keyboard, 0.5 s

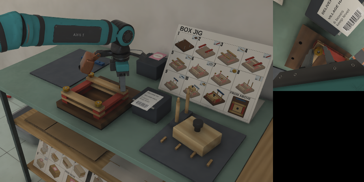R -62 632 1027, 0 100 0, 15 0 -99, 34. Base. Camera 730, 0 54 84, 100 1 0

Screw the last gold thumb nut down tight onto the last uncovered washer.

> e2 x34
